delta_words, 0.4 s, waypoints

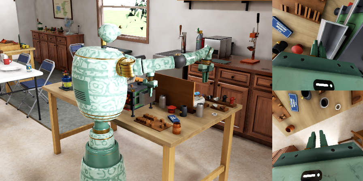R 487 553 1930, 0 100 0, 83 0 55, 14. L 105 708 2072, 0 100 1, -76 0 65, 3. Base. Camera 872, 0 31 95, 100 0 0

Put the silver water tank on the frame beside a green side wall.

R right 0 tipaway 0 L left 3 down 8 away 2 ccw 1 close 3 B500499500
